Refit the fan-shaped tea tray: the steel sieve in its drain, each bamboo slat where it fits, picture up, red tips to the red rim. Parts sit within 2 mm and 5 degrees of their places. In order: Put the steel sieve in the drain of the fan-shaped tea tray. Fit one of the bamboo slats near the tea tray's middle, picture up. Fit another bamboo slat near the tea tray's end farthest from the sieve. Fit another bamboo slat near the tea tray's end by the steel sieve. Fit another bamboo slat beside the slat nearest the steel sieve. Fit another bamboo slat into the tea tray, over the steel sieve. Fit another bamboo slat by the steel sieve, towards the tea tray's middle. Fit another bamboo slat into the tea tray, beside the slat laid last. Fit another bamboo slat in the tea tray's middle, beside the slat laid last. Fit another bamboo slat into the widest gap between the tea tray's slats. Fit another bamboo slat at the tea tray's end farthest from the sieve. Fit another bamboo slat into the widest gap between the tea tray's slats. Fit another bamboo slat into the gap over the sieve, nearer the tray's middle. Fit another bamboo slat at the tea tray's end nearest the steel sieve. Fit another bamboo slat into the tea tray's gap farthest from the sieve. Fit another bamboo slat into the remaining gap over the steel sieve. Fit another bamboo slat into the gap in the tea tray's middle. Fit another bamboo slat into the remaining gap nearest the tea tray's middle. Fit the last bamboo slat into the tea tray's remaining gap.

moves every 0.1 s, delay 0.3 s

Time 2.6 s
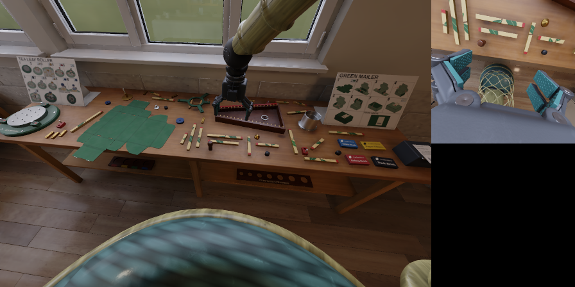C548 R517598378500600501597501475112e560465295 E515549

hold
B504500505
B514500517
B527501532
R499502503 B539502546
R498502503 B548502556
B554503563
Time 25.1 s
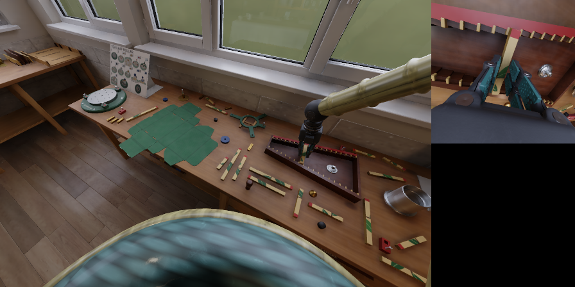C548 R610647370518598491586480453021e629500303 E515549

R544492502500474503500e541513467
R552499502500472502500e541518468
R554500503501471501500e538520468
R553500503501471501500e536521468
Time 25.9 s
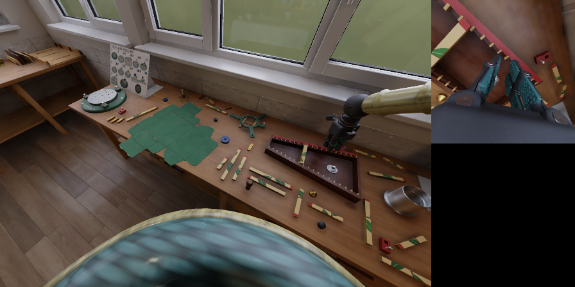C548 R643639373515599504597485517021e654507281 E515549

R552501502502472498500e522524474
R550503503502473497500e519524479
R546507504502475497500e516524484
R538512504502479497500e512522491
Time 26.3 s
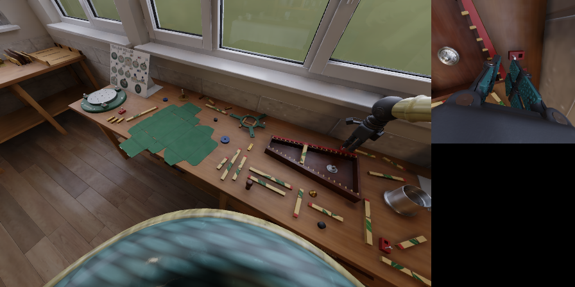C548 R668639374513598512581482557021e667518267 E515549

R529518505501483497500e508521498
R519521506501488497500
R510521505501494498500
R503516504
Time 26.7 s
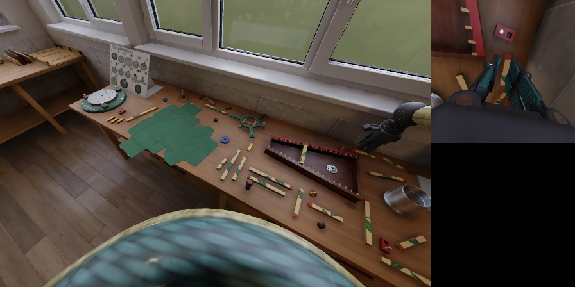C548 R687644376511598519555478580021e674529260 E515549

R499508502
hold
R499499500
hold
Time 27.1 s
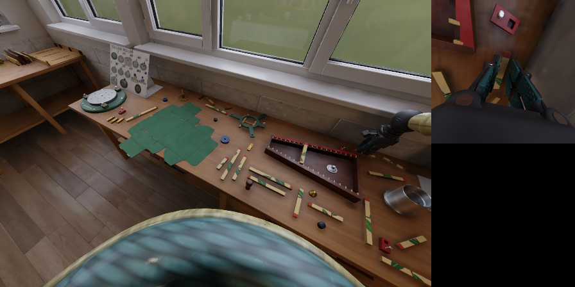C548 R691652378512597520548477584021e675535263 E515549

hold
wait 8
R500503500
R501507501500499500500
R502508502
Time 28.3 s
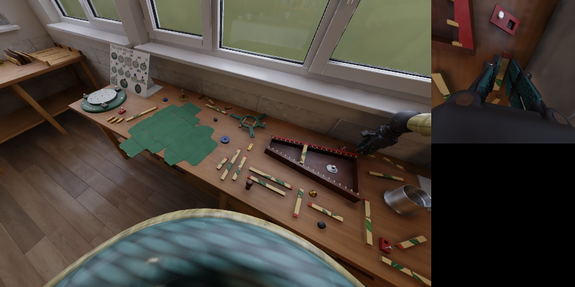C548 R691652378512597520548476584021e675535264 E515549

R501508502
R500505501
R499502501
hold
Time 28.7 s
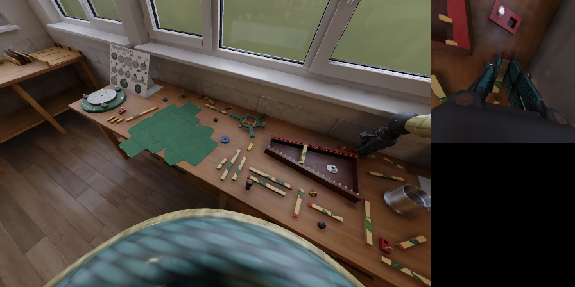C548 R692656379512597520548477585021e675537265 E515549

R499500500500500500488
hold
hold
hold
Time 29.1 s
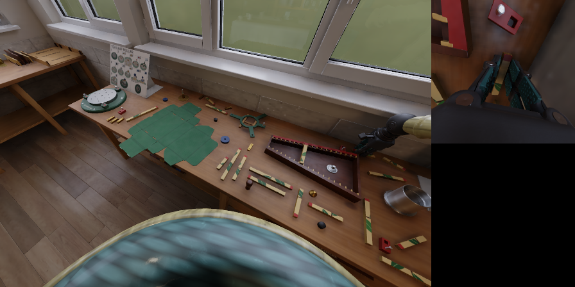C548 R692656379512597521548476585021e675537266 E515549

R499498499
R498491498
R497482497e502494489
R492473496e502490485
R485468495500502500500
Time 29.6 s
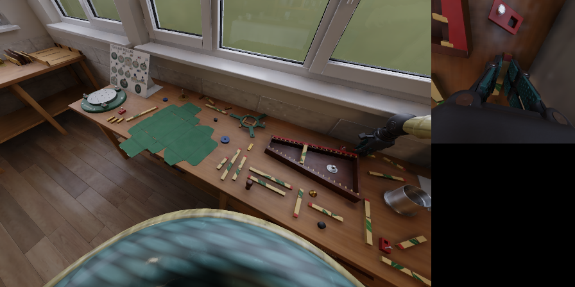C548 R692656379511597521548476585016e675537266 E515549

R472468497499509501500
R460473500498516502500
R453481503498520502500e484474515
R450487505498521502500e482477522
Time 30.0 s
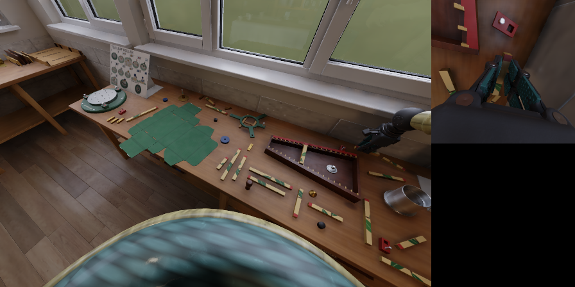C548 R687645377512597521550476583016e674529260 E515549

R450493505498521502500e479477527
R449497507498522502500e476478531
R448499507498522501500e474481533
R448500507498522501500
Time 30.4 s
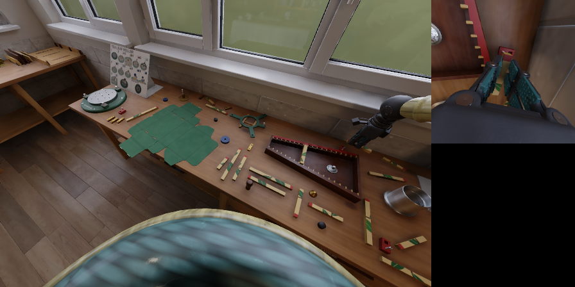C548 R669637378514598515571479568016e669520266 E515549

R449499507499522501500
R450499507499522500500e469484533
R450499507499522500500e468487532
R449500507499522499500e466488532
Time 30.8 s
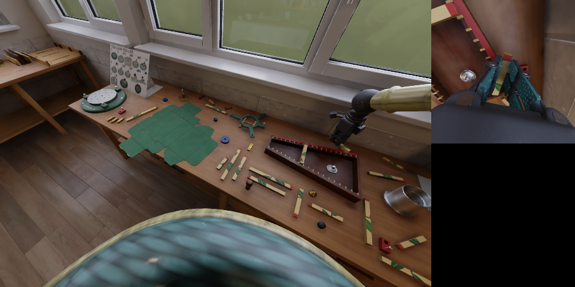C548 R644637381516598507591483537016e653508284 E515549

R449499508499522499500
R449499508500521499500
R450499507500521498500e461490530
R452500507499521498500e463494528
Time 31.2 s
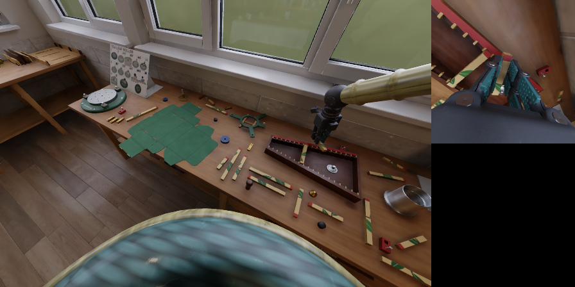C548 R621636384518598500598482505016e637502298 E515549

R457501507500519498500e465496524
R464502505500516498500e469497519
R472504503500513498500e475499517
R479508502500510499500
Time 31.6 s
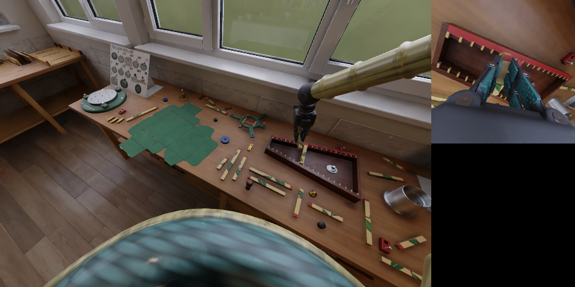C548 R599637387520598493594479473016e620499310 E515549

R489514501500507499500
R497516499500505499500
R500510498
hold
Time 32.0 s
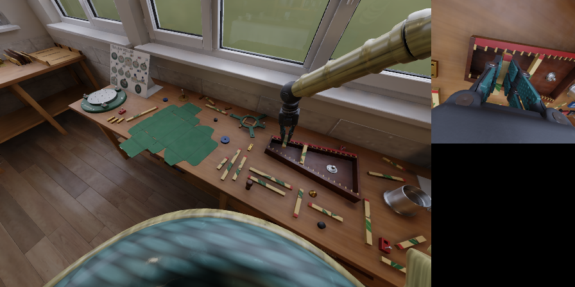C548 R588640388521597489587477456016e610500317 E515549

R500500500
hold
hold
hold
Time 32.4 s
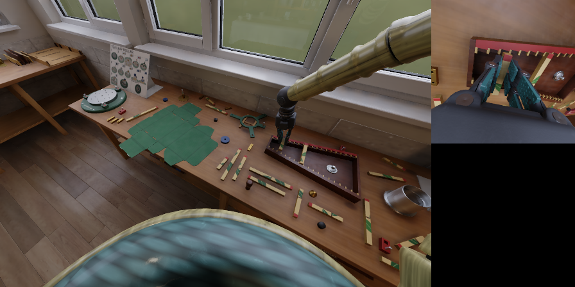C548 R588644387521597488585476454016e609501318 E515549

hold
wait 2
R500503499
R501505499501500500500
R500506500
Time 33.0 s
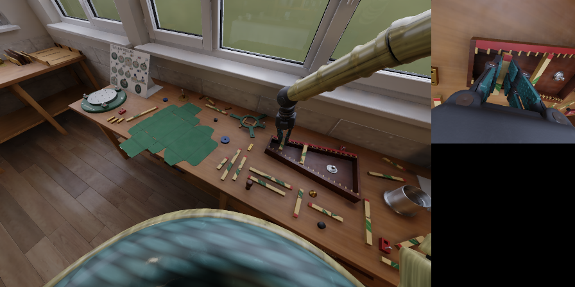C548 R588644388521597489585476454016e609501318 E515549

R500506500
R500505500
R500503500
R499501499
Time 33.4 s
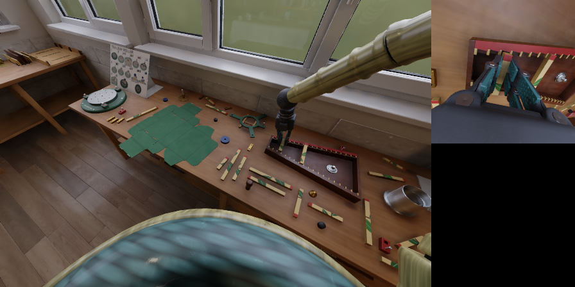C548 R588647387521597489585477454016e609502320 E515549

hold
R500500500
hold
hold
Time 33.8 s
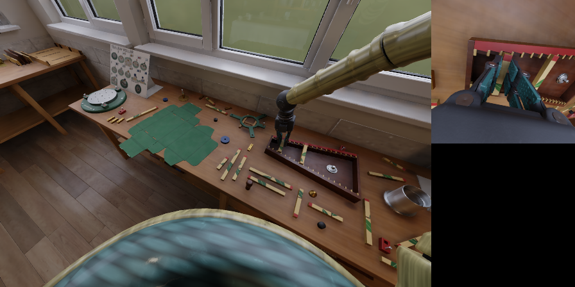C548 R588647387521597490585477454016e609503320 E515549

hold
R499499500500500500510
R499499500500500500505
hold
R500500500
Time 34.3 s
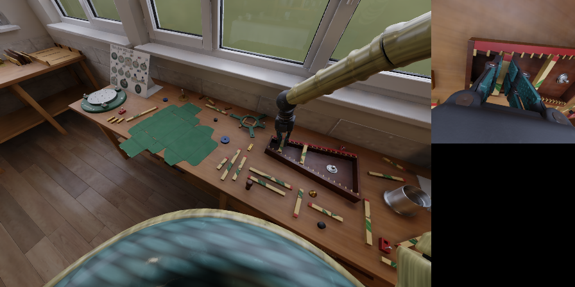C548 R588648387521597489585477454016e609503320 E515549

R499496500e502499498
R496488501e502495494
R488482498501500501500e499489492
R477482492501500502500e495485492
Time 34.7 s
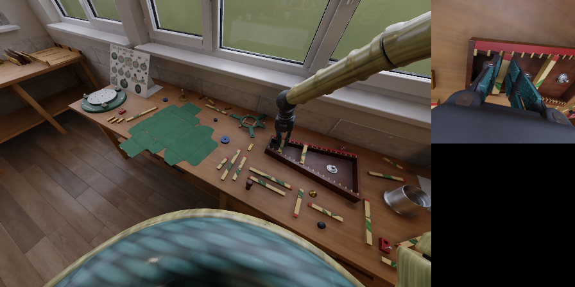C548 R588647387521597489585477454021e609503320 E515549

R466487485501500503497e491485493
R457494479502500503500e487487495
R452498477502500504500
R452499476502500504500
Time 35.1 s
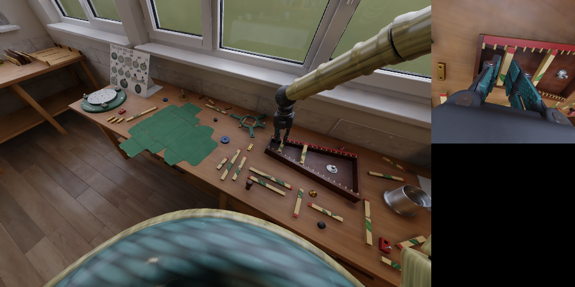C548 R582641386519598491586478453021e608498317 E515549

R452500476501500504500
R453499476501500504500e482491501
R453499476502500505500e483492500
R452500476502500505500e479491501
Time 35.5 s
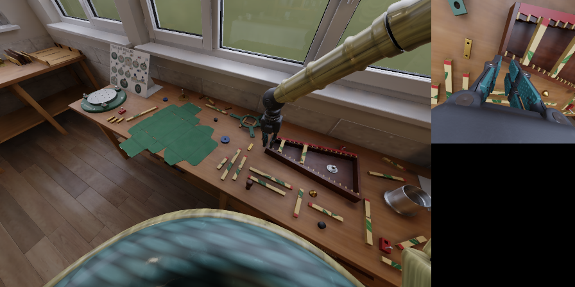C548 R560639374514599494587485453018e597490316 E515549

R453500476502500505500e476492501
R454501477502500504500e474492501
R458504479501500504500
R465507482501500504500
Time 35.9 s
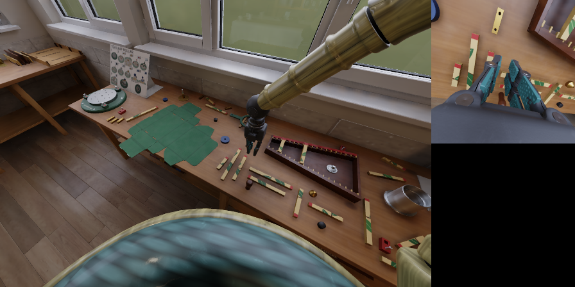C548 R539639364507600497588492453018e587486316 E515549

R472511486501500503500
R479514490501500503500
R486516493
R494516497
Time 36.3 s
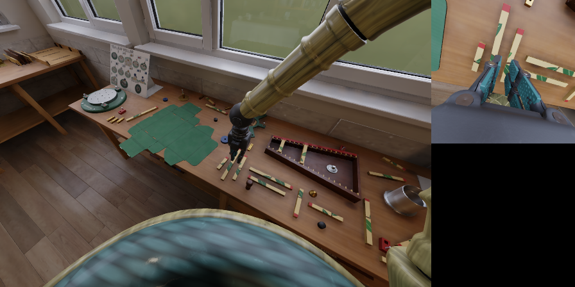C548 R522642354502600499588498453018e574485317 E515549

R498515499e492508509
R499513499e495508508
R499508500
R500503500
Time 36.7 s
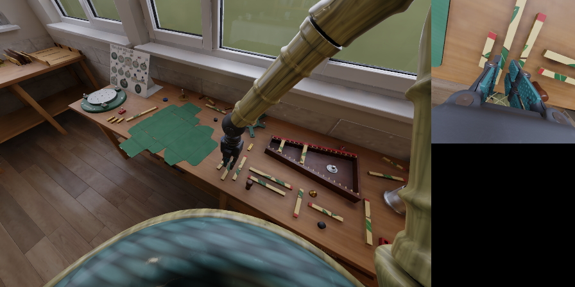C548 R517648352500600500588500453018e568487320 E515549

hold
hold
hold
hold
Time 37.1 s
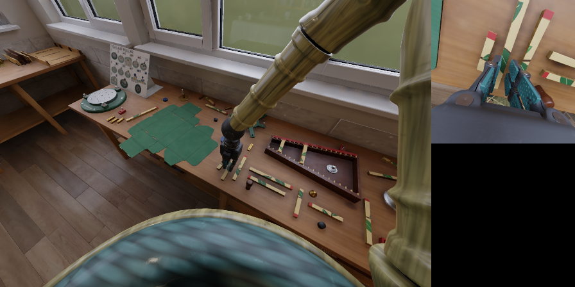C548 R517652352500600500588500453018e567489322 E515549

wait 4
R500500500
hold
hold
R499505501501501500500
R498509501
R498510501500501500500
R499509500
R500506500
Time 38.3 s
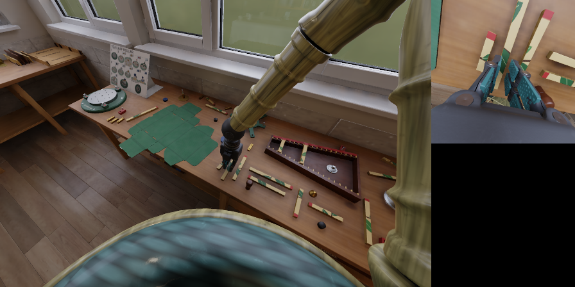C548 R517653352500600500588500452018e565489323 E515549

R500503500
hold
hold
R500500500500500500491
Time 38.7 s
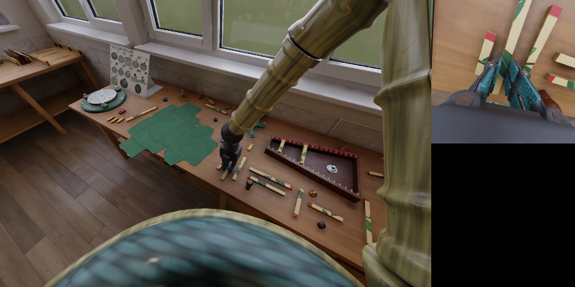C548 R516657352500600500587500451018e562492325 E515549

hold
hold
hold
R500498500
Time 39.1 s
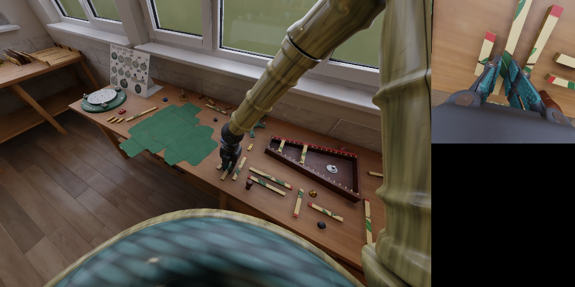C548 R516657352500600500587500451016e562492325 E515549

R500491500
R500482500e514490491
R505472499e525485485
R514466498e533482479
R528468496e542482476
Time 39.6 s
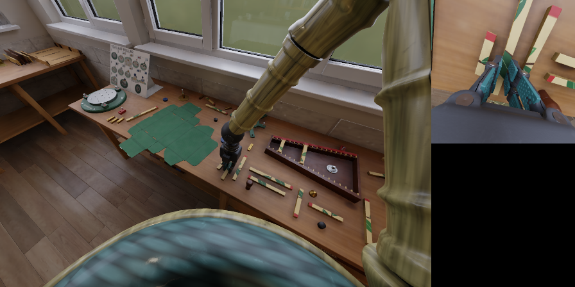C548 R516655352500600500587500451016e563491324 E515549

R541473495e548485475
R549482494e549490475
R551490494e545494477
R552495493e543497478
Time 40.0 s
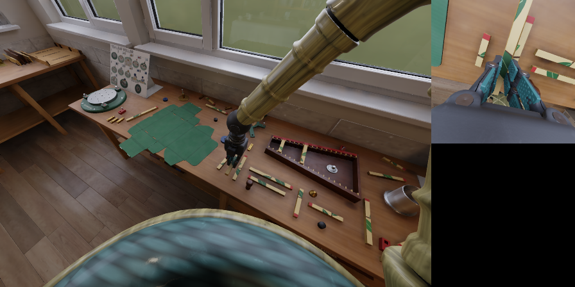C548 R523642352500600501587500451016e577483315 E515549

R553498494e541499478
R554500494e540501478
R554500493
R554500493
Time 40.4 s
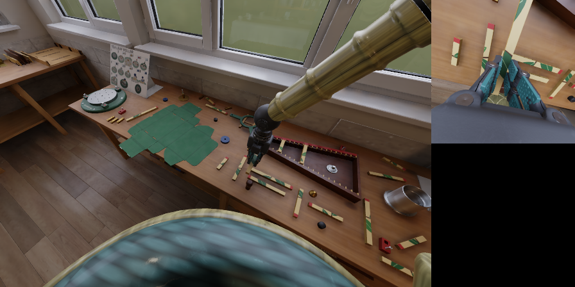C548 R545636349499600501587501451016e598480305 E515549

R553500494e539506473
R553499494
R554500494
R553500494e536509470
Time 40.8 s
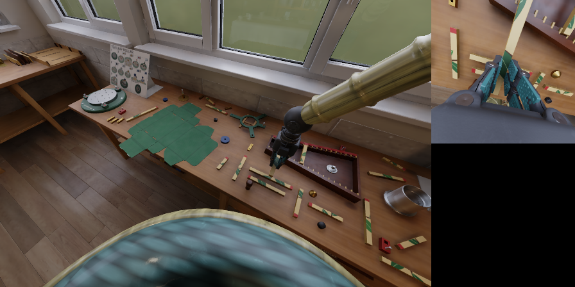C548 R569636346499600500587501451016e616481294 E515549

R553499495
R554500494499499500500
R554500494e531513468
R554500495500500499500e528513468
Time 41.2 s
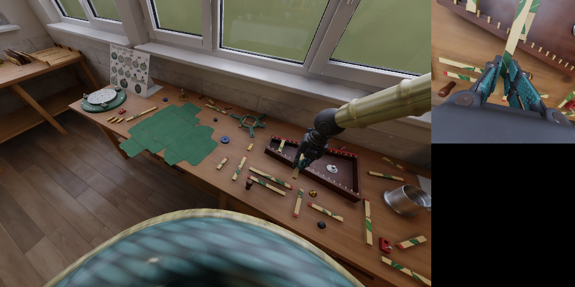C548 R593636344499600501587501451016e635485280 E515549

R553500494e525512470
R552499494e522512471
R551499495e520513473
R546500496e516512478
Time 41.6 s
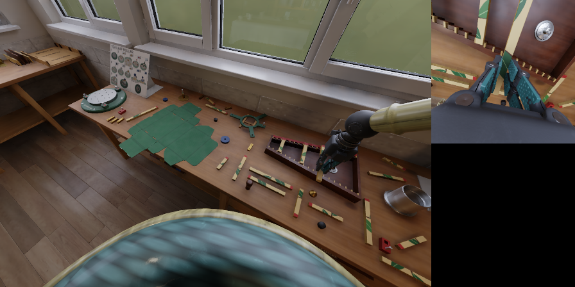C548 R617636342499600500588501452016e649491266 E515549

R539502497e512510484
R530505497e509509490
R521507498e506508496
R513508499e504506501
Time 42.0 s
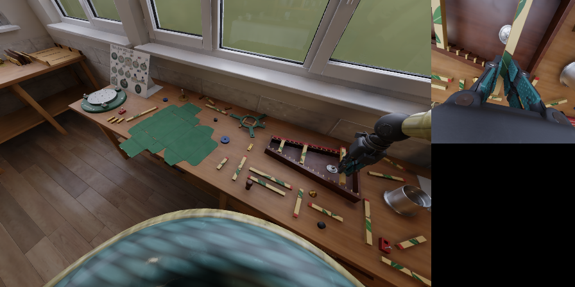C548 R641637339499600500588501452016e661499251 E515549

R506509500e502505504
R502509500
R500509500
hold
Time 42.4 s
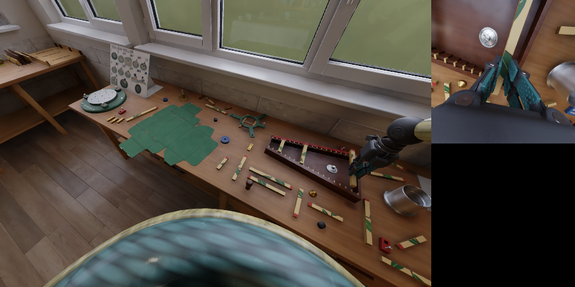C548 R650640338499600500588500452016e663502251 E515549

hold
hold
hold
R499500500
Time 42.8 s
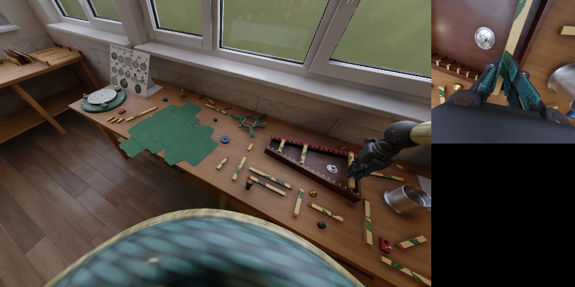C548 R650643338500600500588500452016e663503252 E515549

hold
hold
hold
hold
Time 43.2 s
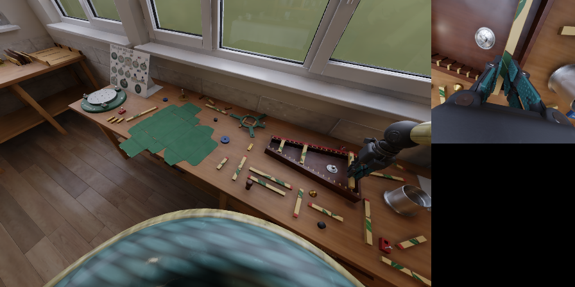C548 R650643338500600500588500452016e663503252 E515549

R500502500
R501505500
R501506500
R500505500501499499500
R499504500
R499503500500500500500
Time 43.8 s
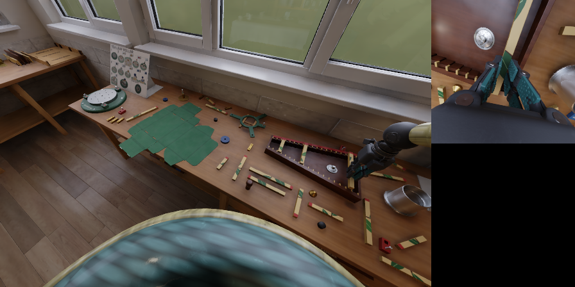C548 R650645338500600500588500452016e663504253 E515549

R499503500
R499503500
hold
hold
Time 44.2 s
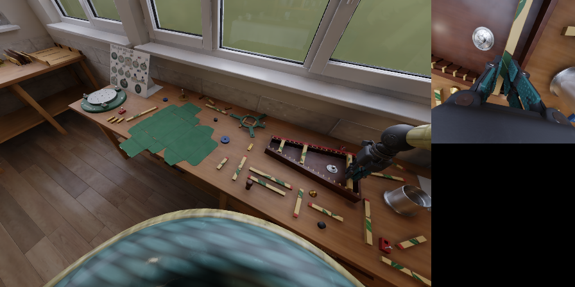C548 R650647338500600500588500452016e663504255 E515549

hold
R500500500
R500500500500500500510
R499499500500500500503
R499498500
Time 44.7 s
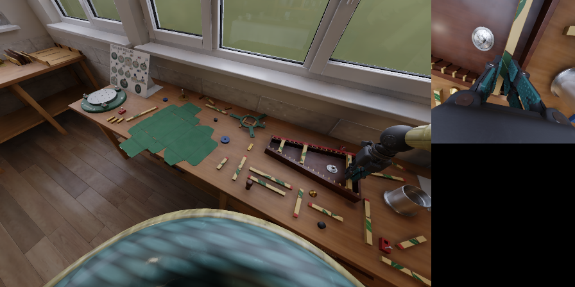C548 R650647338500600500588500452016e663504255 E515549

R500491500e501499493
R497484500500498500500e501496489
R485482500500490500500e498493492
R471485499500482500500e496493498
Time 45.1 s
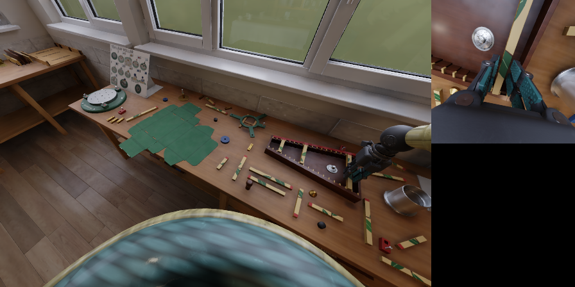C548 R650647338500600501588500452026e663504255 E515549

R458492499500477500500e494494506
R450497500500473500500e492495514
R447500499499471500500e492497518
R447500499499471501500e491497520
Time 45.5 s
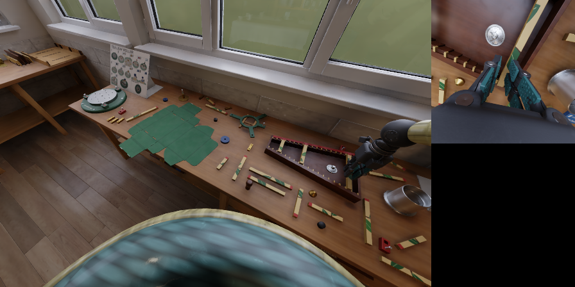C548 R644641338500600501594500466019e662502252 E515549

R447500499500472501500e490497523
R447499499500472501500e489497524
R447500499500471501500e487498527
R447500499500471501500e486499528
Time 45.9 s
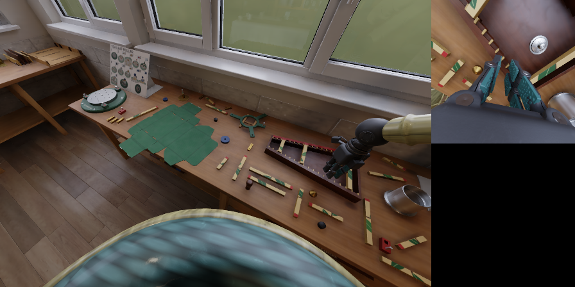C548 R618640337501600500599499513019e657498262 E515549

R449500499500472501500e484499529
R451502499500473501500e482500531
R456505499500477501500e483502530
R464508500500480501500
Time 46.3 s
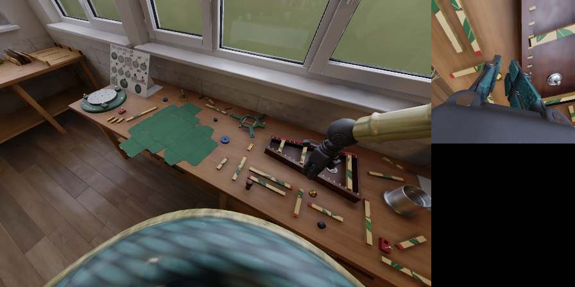C548 R598640337501600500587499550019e651497272 E515549

R473512500500483501500
R481515500500486501500
R489516500500491501500
R496516500500495501500e499511513
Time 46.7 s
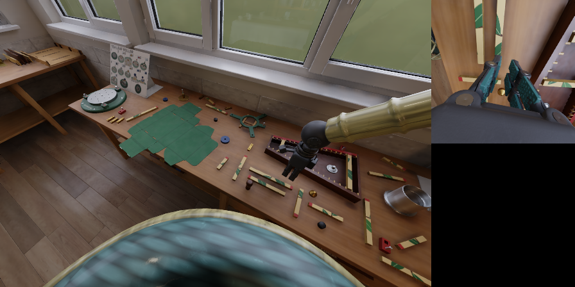C548 R577643336501600500560499580019e641497288 E515549

R499513500e501510509
R500510500e500507507
R500505500500500500500e499503504
Re500501501
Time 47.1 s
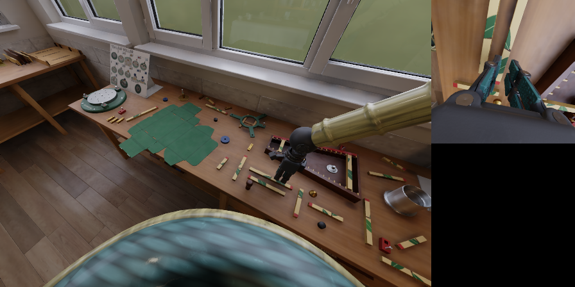C548 R573650336500600500550500587019e639502295 E515549

hold
hold
R499500500
hold
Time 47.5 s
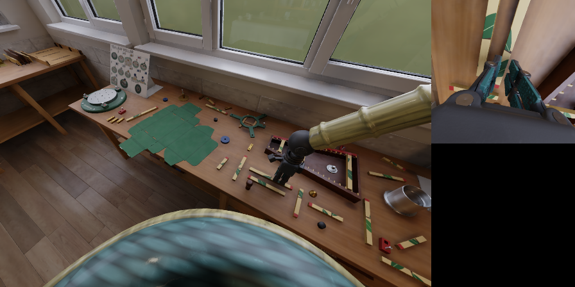C548 R573652336500600500549500587019e639503296 E515549

hold
hold
R498504501
R497508501500501500500
